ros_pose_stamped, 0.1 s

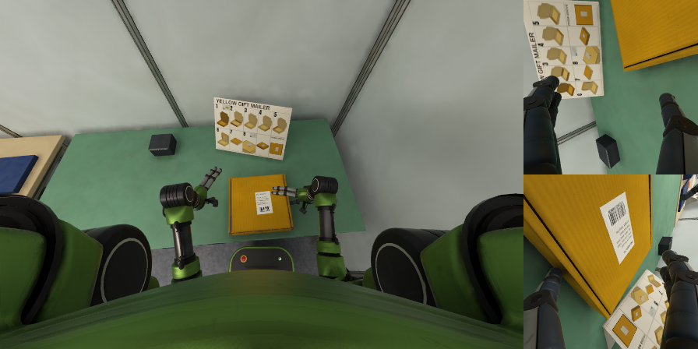R 393 -106 102, 17 77 -62, 14 60 78, 126, tips 0 -75 146, 12 74 147, -12 74 147. L 410 204 201, 73 -30 -62, -57 24 -79, 126, tips 0 75 146, 12 -74 147, -12 -74 147. Base. Head 0 62. Camera 96 0 893, 47 0 -88, 0 -100 0
right_pose: {position: {x: 0.3929, y: -0.1061, z: 0.1024}, orientation: {x: 0.100, y: 0.894, z: 0.433, w: 0.048}}
right_gripper: {position: 0.1261}
right_thumb: {thumb_x: 0.0000, thumb_y: -0.0745, thumb_z: 0.1457}
right_index: {index_x: 0.0115, index_y: 0.0736, index_z: 0.1468}
right_middle: {middle_x: -0.0115, middle_y: 0.0735, middle_z: 0.1468}
left_pose: {position: {x: 0.4103, y: 0.2044, z: 0.2012}, orientation: {x: -0.498, y: 0.749, z: -0.363, w: 0.244}}
left_gripper: {position: 0.1261}
left_thumb: {thumb_x: 0.0000, thumb_y: 0.0753, thumb_z: 0.1455}
left_index: {index_x: 0.0115, index_y: -0.0738, index_z: 0.1468}
left_middle: {middle_x: -0.0115, middle_y: -0.0743, middle_z: 0.1470}
base: {forward: 0.0000, left: 0.0000, turn_left: 0.000}
head: {pan: -0.001, tilt: 1.081}

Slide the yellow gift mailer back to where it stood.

right_pose: {position: {x: 0.3926, y: -0.1136, z: 0.1034}, orientation: {x: 0.101, y: 0.894, z: 0.434, w: 0.048}}
right_thumb: {thumb_x: 0.0000, thumb_y: -0.0743, thumb_z: 0.1461}
right_index: {index_x: 0.0115, index_y: 0.0740, index_z: 0.1467}
right_middle: {middle_x: -0.0115, middle_y: 0.0739, middle_z: 0.1466}
left_pose: {position: {x: 0.4102, y: 0.2044, z: 0.2012}, orientation: {x: -0.498, y: 0.749, z: -0.363, w: 0.244}}
left_thumb: {thumb_x: 0.0000, thumb_y: 0.0758, thumb_z: 0.1452}
left_index: {index_x: 0.0115, index_y: -0.0737, index_z: 0.1469}
left_middle: {middle_x: -0.0115, middle_y: -0.0742, middle_z: 0.1471}
